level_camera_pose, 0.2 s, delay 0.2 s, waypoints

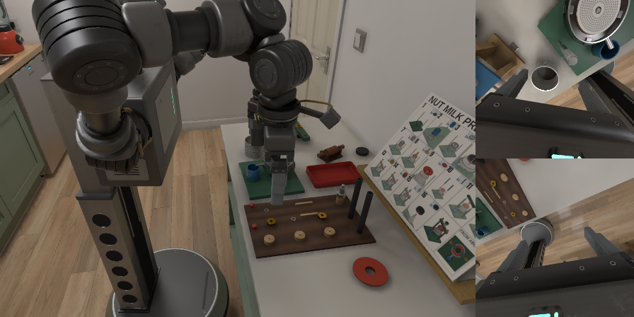R 62 369 477, 0 100 0, -2 0 -100, 110. L 81 610 1112, 0 100 0, -68 0 -73, 100. Base. Camera 768, -1 56 83, 100 2 0
R516592369500600500498500400110 L520653528500600500432500427100 B500500500

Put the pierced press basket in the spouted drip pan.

L515665539500600500440500420103
